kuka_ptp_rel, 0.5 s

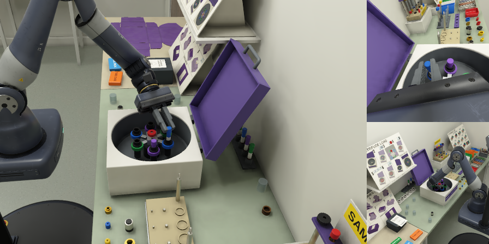R joints -15 39 103 -78 63 -44, 516 -82 163, 35 -81 -47, -92 -39 0, 15. Torso joints 494. Base. Camera 400 -862 792, 16 78 -61, 99 -16 6

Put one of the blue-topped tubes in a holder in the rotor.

PTP_REL {A1 -0.03, A2 2.81, A3 0.04, A4 -1.44, A5 -0.53, A6 3.13}
GRIP(9.7)
